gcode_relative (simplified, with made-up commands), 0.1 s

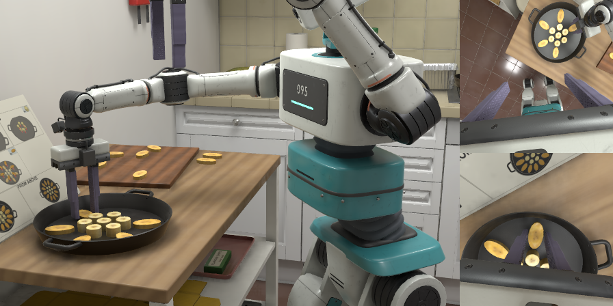R 591 -258 22, 0 0 -100, -96 -29 0, 39. L 440 -19 405, 0 0 -100, 0 -100 0, 128. Base. Camera 804 1228 556, -36 -90 -26, -93 37 -1

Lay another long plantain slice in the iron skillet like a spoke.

T1 G91 G1 X-6.1 Y-5.6 Z14.6 A0.2 B-0.1 C0.7 S49.0
